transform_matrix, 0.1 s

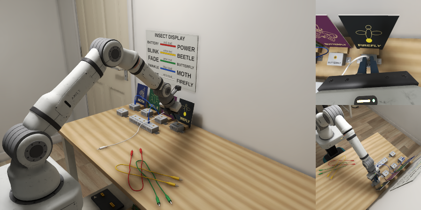R 805 37 894, 53 3 -84, 5 -100 0, 10. Base. Camera -136 -766 1465, 65 66 -37, 71 -71 -1
matrix: 0.843 0.055 0.535 0.805 0.045 -0.999 0.031 0.037 0.536 -0.002 -0.844 0.894; gripper: 0.010
base: 0.000 0.000 0.000

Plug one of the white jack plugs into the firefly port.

matrix: 0.843 0.055 0.535 0.805 0.045 -0.999 0.031 0.038 0.536 -0.002 -0.844 0.889; gripper: 0.000
